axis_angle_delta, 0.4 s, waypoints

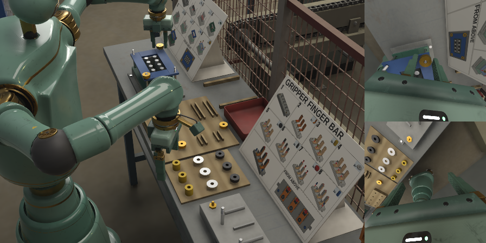R 472 -245 220, -1 -1 -100, -17 -99 1, 110. L 345 550 121, 1 0 -100, 100 -3 1, 37. Base. Camera 607 -1144 1041, -8 79 -61, 100 9 -2

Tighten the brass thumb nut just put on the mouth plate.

right position: 0.0 0.0 0.0
left position: 0.0 0.0 0.0; rotation: 0.00 0.00 -1.00 23.9; gripper: 2.0
base: 0.0 0.0 0.0
